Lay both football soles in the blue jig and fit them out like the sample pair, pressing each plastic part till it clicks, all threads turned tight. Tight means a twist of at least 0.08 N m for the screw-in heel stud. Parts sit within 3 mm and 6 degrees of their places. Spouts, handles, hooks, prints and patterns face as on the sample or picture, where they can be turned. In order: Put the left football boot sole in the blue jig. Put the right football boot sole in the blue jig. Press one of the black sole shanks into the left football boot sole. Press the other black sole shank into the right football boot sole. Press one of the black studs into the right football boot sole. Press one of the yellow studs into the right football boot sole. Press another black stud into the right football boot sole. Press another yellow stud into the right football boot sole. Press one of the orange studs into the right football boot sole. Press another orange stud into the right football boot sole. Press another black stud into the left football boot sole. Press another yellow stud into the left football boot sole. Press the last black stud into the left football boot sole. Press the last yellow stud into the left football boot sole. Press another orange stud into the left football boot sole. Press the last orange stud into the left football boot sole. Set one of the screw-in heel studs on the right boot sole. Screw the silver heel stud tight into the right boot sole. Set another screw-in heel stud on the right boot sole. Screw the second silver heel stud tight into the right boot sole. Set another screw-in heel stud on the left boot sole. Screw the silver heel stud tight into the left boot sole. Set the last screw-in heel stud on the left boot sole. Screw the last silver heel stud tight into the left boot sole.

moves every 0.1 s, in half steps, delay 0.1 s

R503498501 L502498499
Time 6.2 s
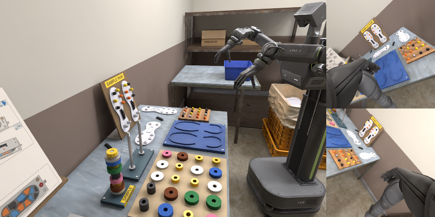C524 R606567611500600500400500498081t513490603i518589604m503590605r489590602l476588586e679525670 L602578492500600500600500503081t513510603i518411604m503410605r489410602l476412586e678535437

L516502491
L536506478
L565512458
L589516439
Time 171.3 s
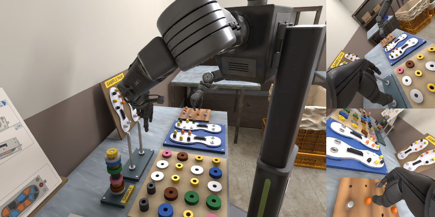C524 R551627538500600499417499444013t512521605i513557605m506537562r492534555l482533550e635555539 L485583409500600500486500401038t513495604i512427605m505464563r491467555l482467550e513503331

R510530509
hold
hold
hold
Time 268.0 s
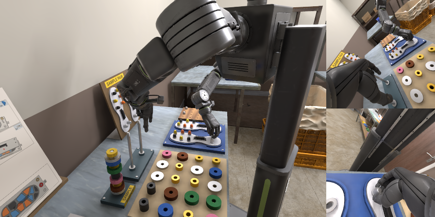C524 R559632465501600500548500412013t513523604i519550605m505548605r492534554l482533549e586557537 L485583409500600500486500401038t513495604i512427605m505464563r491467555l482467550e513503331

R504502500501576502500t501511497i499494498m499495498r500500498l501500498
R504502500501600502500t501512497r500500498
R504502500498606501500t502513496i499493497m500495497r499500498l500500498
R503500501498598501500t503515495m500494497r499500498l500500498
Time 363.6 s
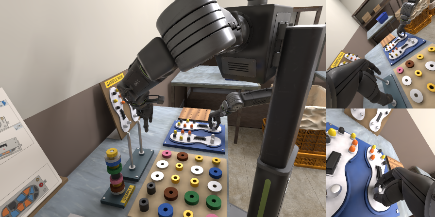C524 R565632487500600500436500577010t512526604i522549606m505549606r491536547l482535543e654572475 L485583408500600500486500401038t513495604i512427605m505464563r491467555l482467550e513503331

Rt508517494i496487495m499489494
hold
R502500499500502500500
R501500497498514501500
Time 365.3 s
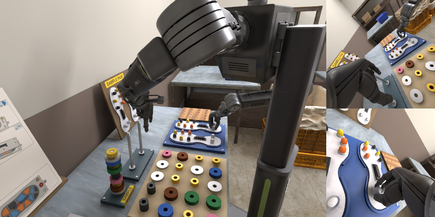C524 R565632487500600500452500588009t511526604i522549605m504547604r491536547l482535543e651572467 L485583408500600500486500401038t513495604i512427605m505464563r491467555l482467550e513503331

hold
Ri496486495
hold
hold
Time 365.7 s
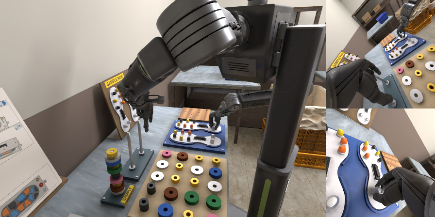C524 R565632487500600500452499588010t513526604i520551606m505546605r491536547l482535543e651572468 L485583408500600500486500401038t513495604i512427605m505464563r491467555l482467550e513503331

R499500498498458501500t504509497i498492497m500496498
R498500495498416501500t499500500i499500500m499500500
R498498495500382500500t500499500i499501500m500501500e540478677
R498498495500368500500t499498500i499501500m500502500
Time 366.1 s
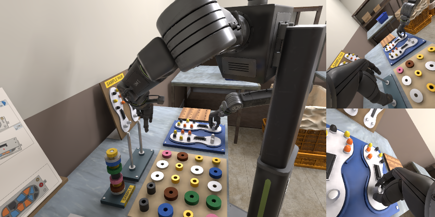C524 R565632487500600500438500579011t514525604i520552606m504546605r491536547l482535543e654572474 L485583408500600500486500401038t513495604i512427605m505464563r491467555l482467550e513503331

R496498495500362500500t500498500i500501499m501503500
R498498495499360498500t500497500i500501499m501503500
R501498497499364498500t500493500i500507499m501510499r500498502l500498502
R505498502497376499500t500493500m501511499r500498503l500499502
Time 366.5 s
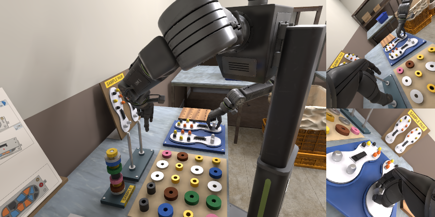C524 R564632486500600501401500516017t513523604i520554606m504551606r491536547l482535543e655567507 L485583409500600500486500401038t513495604i512427605m505464563r491467555l482467550e513503331

R506500508498412501500t499496500i500504500m501508500r501498504l501498505
R507500510t499500500m500502501r500500505l501499503
R505500507498480501500t500502500r500500504
Rm500499500l500500501
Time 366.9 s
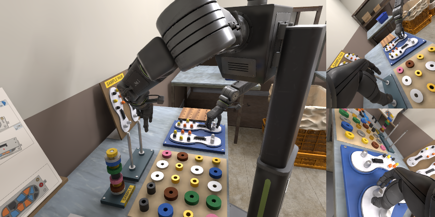C524 R565632486500600500408500462030t513517604i520560606m505560605r492534552l482533547e646559528 L485583409500600500486500401038t513495604i512427605m505464563r491467555l482467550e513503331

Rr500500502l500500501
Rt500501500l500500501
Rl500500501
Rl500500501
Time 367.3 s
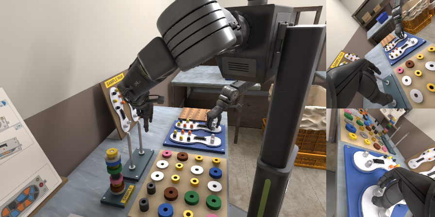C524 R565632486500600500409500459028t513519604i520559606m505559605r492534555l482533549e646558530 L485583409500600500486500401038t513495604i512427605m505464563r491467555l482467550e513503331

Rl500500501
Rt500502500i500497500m500497500
R501498502t500503500m500498500
R499498503502500499500t500509498i500495499m500496499r500500498l501500499
Rt500504500i500495500m500496500r500500501l501500501
R499500503t500503500i500495500m500496500r500500501
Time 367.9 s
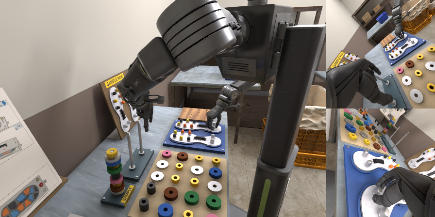C524 R565632487500600500409500459019t513524604i520555605m505556605r492534554l482533549e646558530 L485583409500600500486500401038t513495604i512427605m505464563r491467555l482467550e513503331

Rt500497501i500496500m500496501l500500501
Ri500494500m500495500
Ri500499500m500495500
Rm500495500
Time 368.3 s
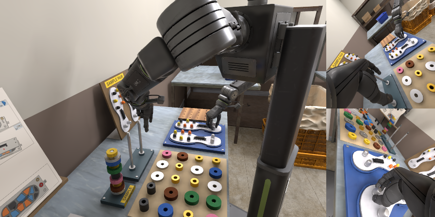C524 R564632487500600500409500459016t513522605i520551606m505551605r492534556l482533550e645558530 L485583409500600500486500401038t513495604i512427605m505464563r491467555l482467550e513503331

Rm500495500
Rt500506499i500496499m500498499
Rt501511497i499493498m499497497r500500498l500500498
R503500501500502500500l501500498
R502500499500516500500t501512497i499494498m500496497r500500497
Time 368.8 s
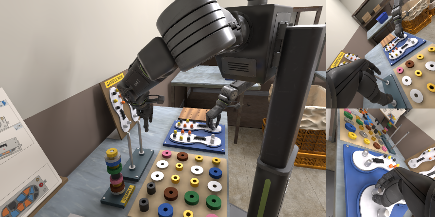C524 R565632487500600500409500459013t513523604i520549605m505548605r492534555l482533549e645558530 L485583409500600500486500401038t513495604i512427605m505464563r491467555l482467550e513503331

R502502499500530500500t501513497i499493498m500495498l501500498
R502502499500542500500r500500498
R502500499500546500500t502514496i498492497m500494498r500500498l500500498
R503500501500540500500t503517495i498492497m500493497r500500498l500500498
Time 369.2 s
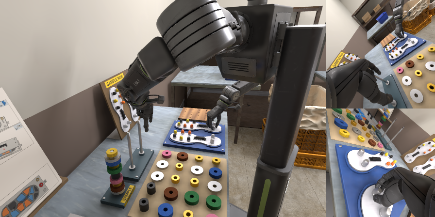C524 R564632487500600500403500474012t511524604i520549605m505548605r492534552l483533547e648560526 L485583409500600500486500401038t513495604i512427605m505464563r491467555l482467550e513503331

R503500501500532500500t504518494i498491496m499492496r500500498
R503502501500524500500t505519494m499491496r500500498l500500498
R503502501500520500500t506519494r500500498e508508479
R503500501500518500500t507518494i498491497r500501498l500501499
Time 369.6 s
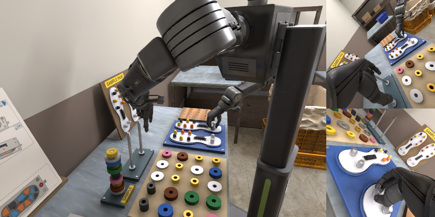C524 R565632487500600500400500491011t509525604i520548605m505548605r492534550l482533545e652563518 L485583409500600500486500401038t513495604i512427605m505464563r491467555l482467550e513503331

R501500502501516502500
R501500502501516502500
R501500502500518500500
R503500501500518500500t509518494i497490496r500501499l500501499
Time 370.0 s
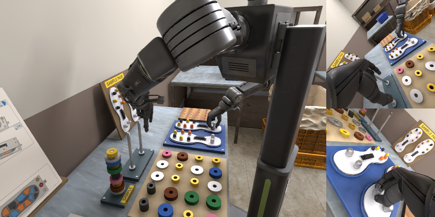C524 R565632487500600500400500500010t509525604i521548605m505548605r492535548l482534544e653564516 L485583409500600500486500401038t513495604i512427605m505464563r491467555l482467550e513503331

R503500501500518500500
R503500501500518500500
R503500501500520500500
R501500502500528500500t511518494r499501499
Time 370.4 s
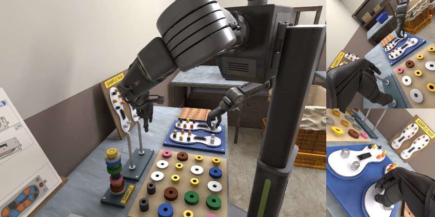C524 R565632487500600500400500510010t509525604i520548605m505548605r492535548l482535543e655565512 L485583408500600500486500401038t513495604i512427605m505464563r491467555l482467550e513503331

R500500500500536500500
R503500501500492500500
hold
Rt512518493i497488495
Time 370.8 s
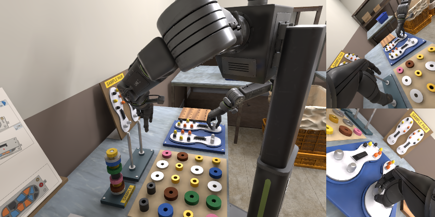C524 R565632487500600500402500517010t510525604i520549605m505547605r491536547l482535543e656566506 L485583408500600500486500401038t513495604i512427605m505464563r491467555l482467550e513503331

hold
hold
R502500499500512500500
R501500497500526500500
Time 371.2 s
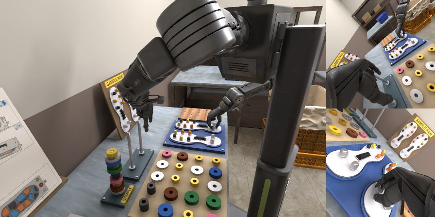C524 R565632487500600500401500511010t511525604i520550605m505547605r491536547l482535543e655565510 L485583409500600500486500401038t513495604i512427605m505464563r491467555l482467550e513503331

R501500497500534500500
R503500497500538500500m500494497
R504500498502540499500
R504500498502538499500
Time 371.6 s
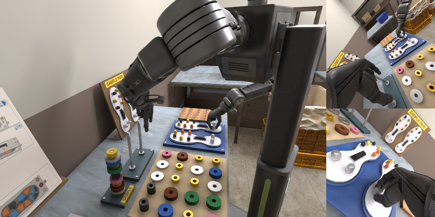C524 R565632487500600500404500528011t511525604i520549605m505548605r491536547l482535543e656567504 L485583409500600500486500401038t513495604i512427605m505464563r491467555l482467550e513503331

R504500498500530500500
R504500498500518500500
Rt512518494m499491496
hold
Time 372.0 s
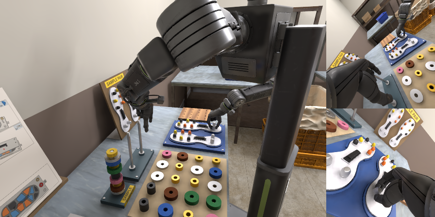C524 R565632487500600500409500542011t510525604i520549605m506548605r491536547l482535543e657569495 L485583409500600500486500401038t513495604i512427605m505464563r491467555l482467550e513503331

hold
R502500499500500500500
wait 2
R502500499
Rt510516495i498488495m499493497
R502500499500496500500t504507499i499495499m499497499
R503500497500490500500t500499500i500501500m500501500
R503500497500486500500t500499500m501502500
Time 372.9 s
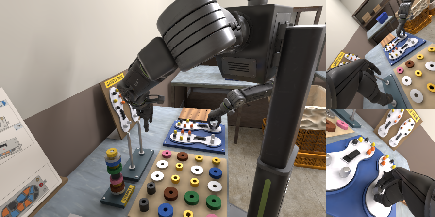C524 R565632487500600500409500541011t510525604i520550606m505547605r491536547l482535543e657569495 L485583409500600500486500401038t513495604i512427605m505464563r491467555l482467550e513503331

R501500497500484500500t501498500i500501500m501502500
R502498499500486500500t501498500i500501500m500502500
R500496500500490500500
R501478502500488500500t501494500i500509499m500510499r500499502l500500501
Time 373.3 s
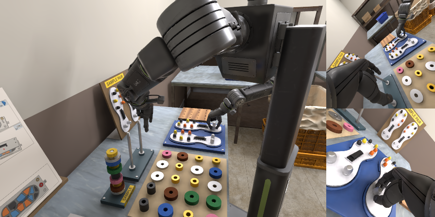C524 R565632487500600500406500535015t510523604i520552606m506550605r491536547l482535543e657568499 L485583409500600500486500401038t513495604i512427605m505464563r491467555l482467550e513503331

R499454507500484500500t501489500i499514499m500517499r500498503l500499503
R497434514500464500500t501485501i500517500m500518500r500498505
R497426523500444500500t501490500i500511500r500499503l501498504
R496426530498426501500t501495500l500500503
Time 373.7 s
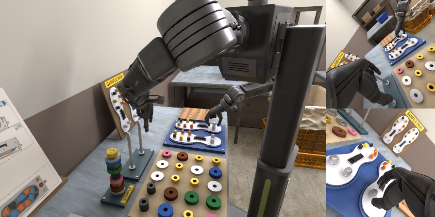C524 R564626487500600501403500525040t512513604i520565605m506566605r491534550l481534545e657566505 L485583408500600500486500401038t513495604i512427605m505464563r491467555l482467550e513503331

R495430537497418499500m500501500r500500502
R493434544499416498500l500500501
R493436549500416500500l501500501
R492438556500422500500r500500502
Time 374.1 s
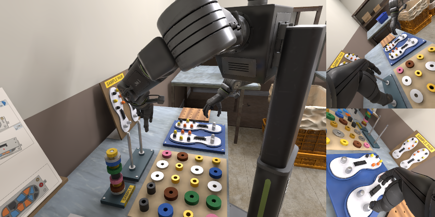C524 R564616492500600500401500489050t513508604i520570605m506571605r491534553l481534548e653555527 L485583409500600500486500401038t513495604i512427605m505464563r491467555l482467550e513503331

R491440559498434501500l501500501
R492452547498454501500r500500502
hold
Rl500499501
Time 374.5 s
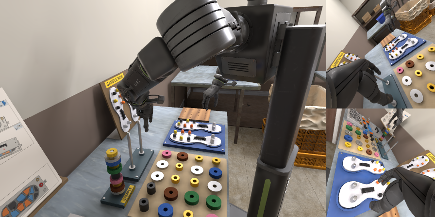C524 R562606501500600501415500447050t513508604i520570605m506571605r491534555l482533549e647542542 L485583409500600500486500401038t513495604i512427605m505464563r491467555l482467550e513503331

hold
R500498500500498500500
hold
hold
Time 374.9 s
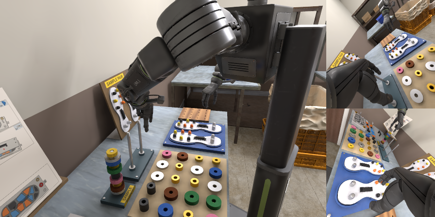C524 R562604502500600500418500443050t513508604i520570605m506571605r491534555l482533550e646540543 L485583409500600500486500401038t513495604i512427605m505464563r491467555l482467550e513503331

hold
hold
hold
hold
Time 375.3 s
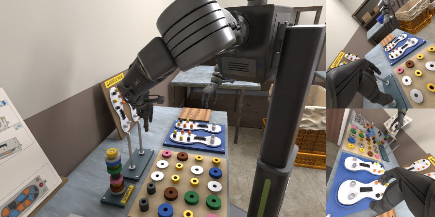C524 R561604502500600500418500443050t513508604i520570605m506571605r491534555l482532550e646540543 L485583409500600500486500401038t513495604i512427605m505464563r491467555l482467550e513503331

hold
hold
hold
hold
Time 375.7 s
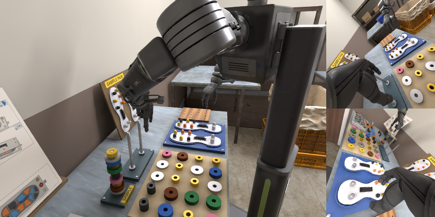C524 R561604502500600500418500443050t513508604i520570605m506571605r491534555l482532550e646540543 L485583409500600500486500401038t513495604i512427605m505464563r491467555l482467550e513503331

done
